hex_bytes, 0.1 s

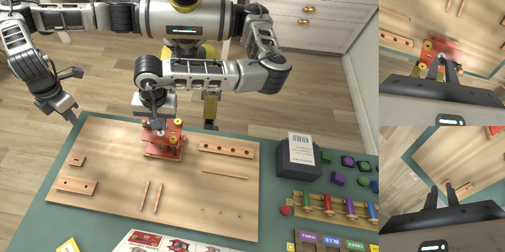R -357 558 381, 0 100 -1, 83 0 -55, 22. L -90 558 357, -1 100 0, -100 -1 7, 18. Base. Camera 742, 0 84 54, 100 0 0

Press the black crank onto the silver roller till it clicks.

800800800800800800CC77FF800819800800800EF1800800800
